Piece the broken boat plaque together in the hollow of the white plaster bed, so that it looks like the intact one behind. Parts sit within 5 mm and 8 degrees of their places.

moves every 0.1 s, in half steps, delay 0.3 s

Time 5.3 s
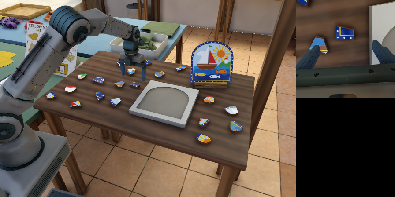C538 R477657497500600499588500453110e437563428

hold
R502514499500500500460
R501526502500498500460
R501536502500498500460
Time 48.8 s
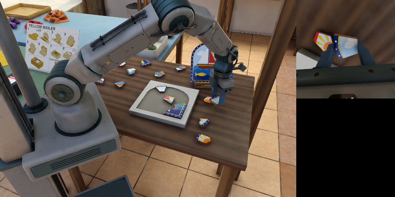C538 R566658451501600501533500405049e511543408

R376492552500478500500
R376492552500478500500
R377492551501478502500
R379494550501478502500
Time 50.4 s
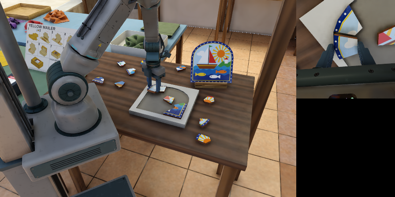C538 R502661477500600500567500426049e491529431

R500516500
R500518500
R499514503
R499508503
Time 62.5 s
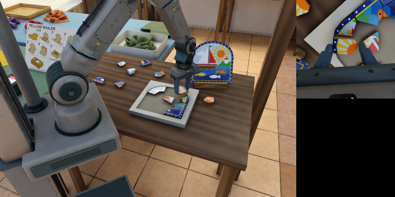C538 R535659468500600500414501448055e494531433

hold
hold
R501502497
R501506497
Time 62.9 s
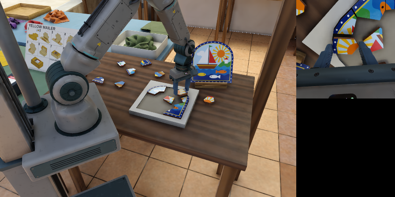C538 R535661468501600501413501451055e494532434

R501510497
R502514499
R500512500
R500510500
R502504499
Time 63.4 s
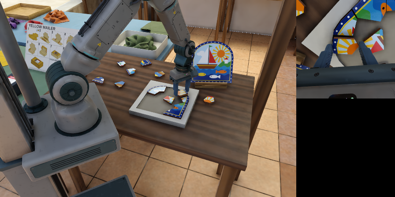C538 R535662468501600501413501451055e495533434

R505502497
hold
R502500499500500500510
R500500500500500500508
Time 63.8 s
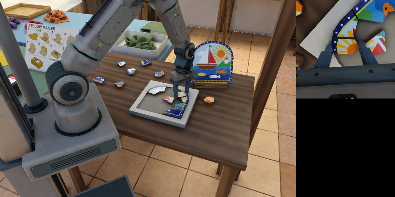C538 R535664468501600501413501451055e496534434

hold
hold
hold
hold
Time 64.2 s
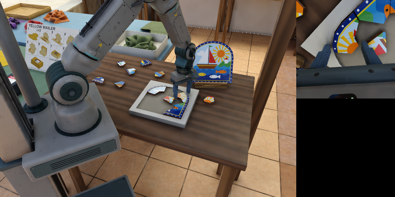C538 R536664467500600501413501451064e496534434

R498484501
R489468504500500500509
R453462519500496500500
R414468535500490500500
R390478548500486500500
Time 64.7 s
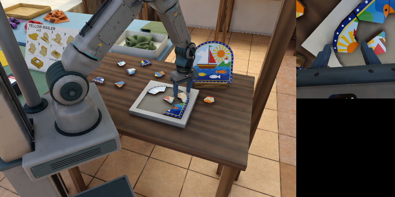C538 R535661468501600501413501451072e494532433

R380488552500486500500
R377498551498488501500
R377500551500488500500
R377502551500486500500e446488534
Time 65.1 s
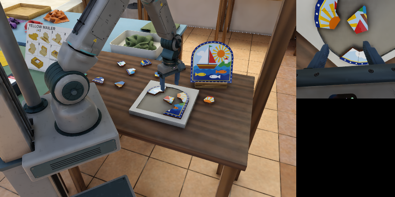C538 R515656476501600501417501444072e482525438

R377502551501486502500
R377504551499486503500
R378504552500486500500
R378504552500486500500
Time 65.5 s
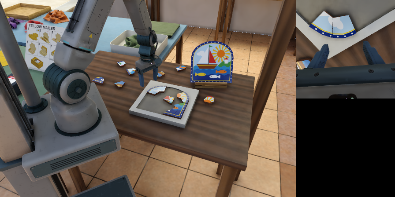C538 R490657486501600501423501437072e470523446

R377502551500486500500
R379502550501488502500
R377504551501488502500
R377504551500486500500
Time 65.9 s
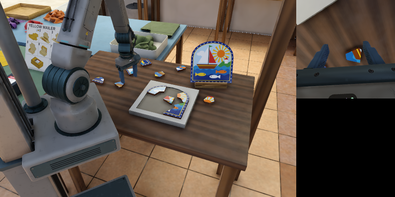C538 R465657497500600500429501429072e457523454

R378504552500486500500
R378504552500486500500e442520532
R378506552501486502500
R380508552501486502500
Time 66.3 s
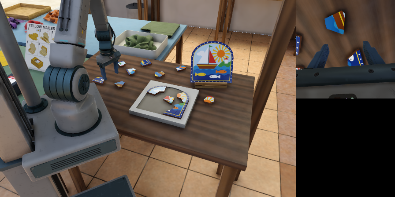C538 R443658506500600500435500424072e446524460

R381510549501486502500
R394516544500488500500
R414522538500490500500
R443528524
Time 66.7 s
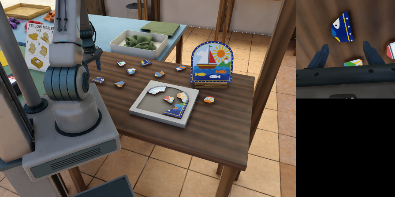C538 R415660518499600500444500417072e430530468

R466530514
R487520505
hold
hold
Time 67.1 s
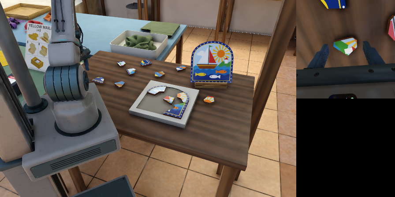C538 R402664523500600500448500415072e423536472

R502498499500498500500
R500500500
R500500500
R500504500
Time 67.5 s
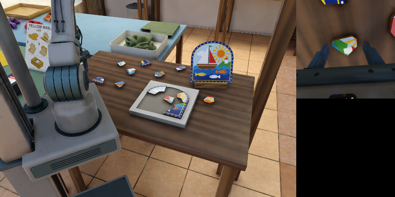C538 R401666524499600500448500415072e422538474

R502512504500502500500
R503518505
R502514504
R500508500501500502473
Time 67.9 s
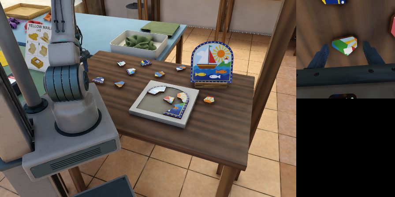C538 R401667524500600500448500415072e422539474

hold
R501502497500500500500
R502500499
R509488495500496500500
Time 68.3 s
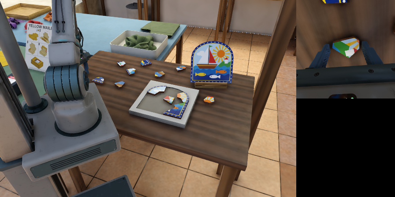C538 R401669524499600500447500415056e422540475

R521470489500486500500
R546456475500468500500
R576456459500446500500
R598466447500432500500
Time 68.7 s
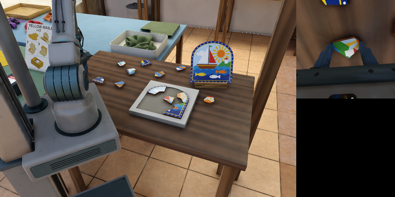C538 R403667523499600500451500413055e423538474

R609476441500424500500e597462461
R611484440500422500500e599470460
R612490439500420500500e597478456
R610494438498420501500
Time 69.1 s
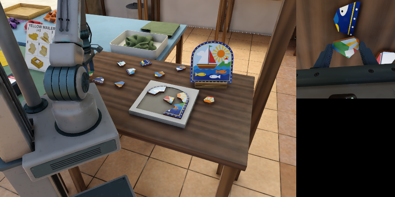C538 R421659514500600501492501400055e439529466

R610494438500420500500
R611494440500420500500
R612494439500420500500
R612494439500420500500
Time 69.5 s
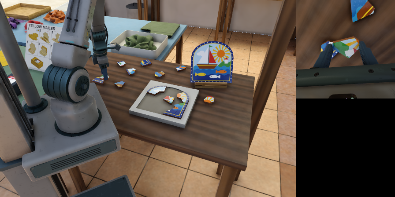C538 R444658502499600501547501412055e458525457

R612494439500422500500
R611494440500420500500
R611496440499420498500
R612496439500420500500e577514411
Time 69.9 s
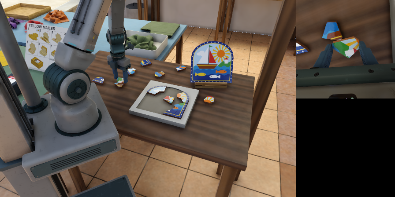C538 R464657491499600501583501444055e471524447

R612496439502420499500e574518405
R612496439502420499500e567522402
R612496439501420497500e558526402
R612498439499420498500e554532402
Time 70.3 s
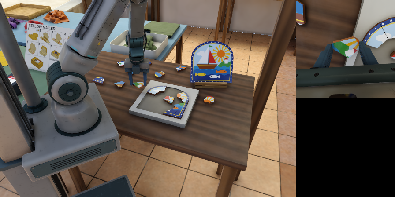C538 R489656477499600500600501504055e491526425

R612500439500420500500
R605504443500424500500
R594510451502432499500
R570520462501448497500
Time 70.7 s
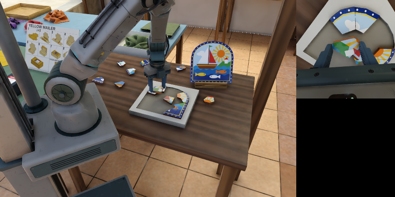C538 R512655464500600500583500556055e503533405

R546528475499466498500
R525524487499482498500
R509512495
R502502499
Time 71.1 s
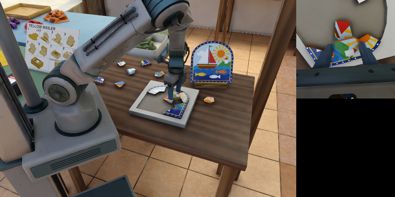C538 R527658456500600501558500581055e508539395

R498500501500500500500
hold
R500500500
R499502498
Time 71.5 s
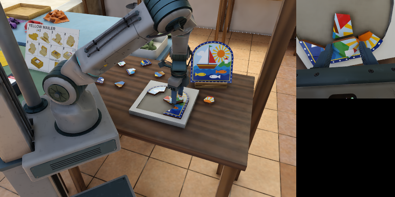C538 R528661455501600500554500584055e510542394

R497506499
R497510499
R498512501
R500512500
R500510500
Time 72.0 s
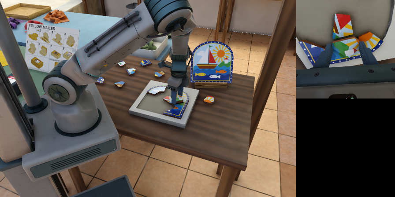C538 R528662455500600500554500584055e511542395

R500506500
R500502500500500500510
R500500500500500500508
hold
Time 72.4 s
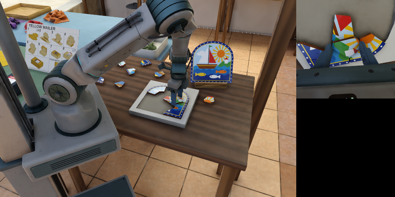C538 R528664455500600500554500584055e511543396

hold
hold
hold
R499482503
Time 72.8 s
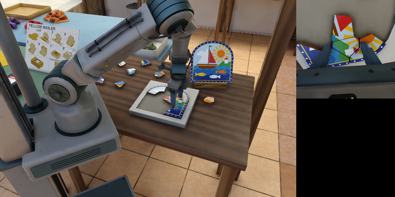C538 R528664455500600500554500584063e511543396

R497466511500504500517
R484460545500518500500e488482525
R469468585500532500500e492488561
R459480618500540500500e495498591
R457492626500544500500e496506605
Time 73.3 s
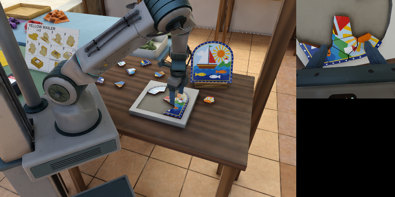C538 R527659458500600500558500582080e510541397

R454502625500546500500e493514609
R455504627500546500500e488520609
R453506628500546500500
R455504627500546500500
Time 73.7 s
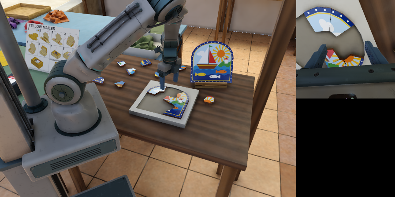C538 R520656480500600500577500564080e509541411

R455504627500546500500
R455504627500546500500
R455506627502546499500e467542598
R457506626502546499500e463548595
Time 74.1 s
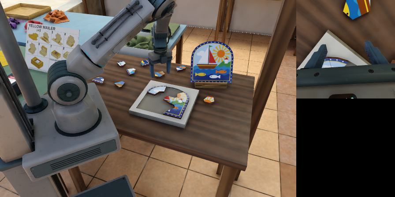C538 R509657509500600500595500532080e504547439

R457506626502546499500e456554595
R456510624500546500500
R460518611500540500500
R468524592502534499500
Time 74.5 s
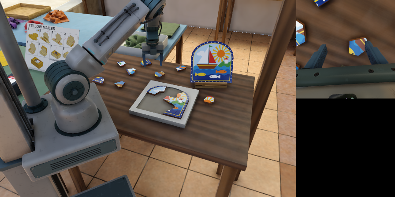C538 R500658535500600500600500500080e496556459

R481530561502522499500
R490532533502512499500
R497522511
hold
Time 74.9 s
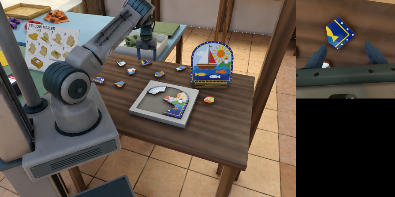C538 R493663554500600500597500476080e486569474

R502498499500500500500
R502498499
hold
R500506500
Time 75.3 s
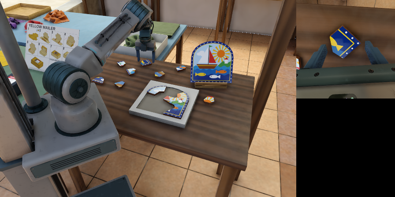C538 R492665556500600500597500474080e485572475

R502514504500502500500
R504518503
R504514503
R500508500500500500473
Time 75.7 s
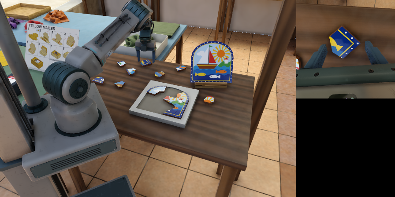C538 R493667556500600500596500474080e485573476

hold
hold
hold
R499490494500504500500
